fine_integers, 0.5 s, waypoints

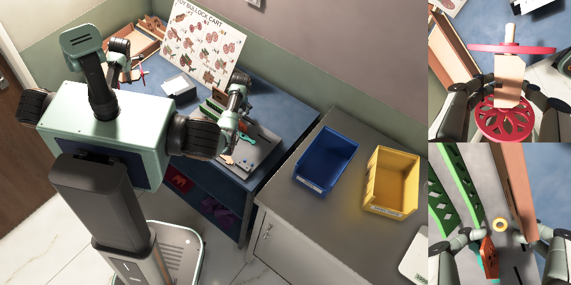R 573 -276 35, 0 0 -100, 72 -69 0, 38, tips 0 -28 130, 12 26 131, -12 27 131. L 603 234 180, 30 15 -94, -85 -41 -34, 42, tips 0 44 146, 12 -15 146, -12 -15 146. Base. Camera -459 -390 1367, 54 12 -83, 21 -98 0
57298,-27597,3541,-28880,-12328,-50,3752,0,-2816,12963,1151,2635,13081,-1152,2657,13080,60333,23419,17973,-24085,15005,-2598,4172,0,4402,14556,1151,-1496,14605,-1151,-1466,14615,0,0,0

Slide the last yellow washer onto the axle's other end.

57304,-27577,3552,-28883,-12331,-55,3767,0,-2804,12996,1152,2644,13073,-1151,2666,13072,64648,19961,22121,-18813,18952,-5804,2690,0,2124,14195,1152,239,13883,-1152,230,13886,-9,-8,1
